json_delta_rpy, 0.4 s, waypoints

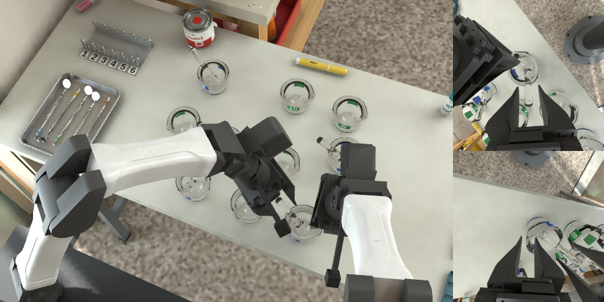R 388 -145 52, 21 29 -93, -16 95 26, 25. L 391 -70 79, 17 -31 -93, -78 53 -32, 38. Camera 53 -174 1041, 38 24 -89, 40 -91 -7

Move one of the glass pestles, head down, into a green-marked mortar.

{"right": {"position": {"x": 1.2, "y": 0.1, "z": 0.0}, "rotation": {"roll": 0.1, "pitch": -0.3, "yaw": 0.0}, "grip": 0.00}, "left": {"position": {"x": 0.2, "y": -0.3, "z": 0.2}, "rotation": {"roll": -0.1, "pitch": -0.1, "yaw": 0.0}}}
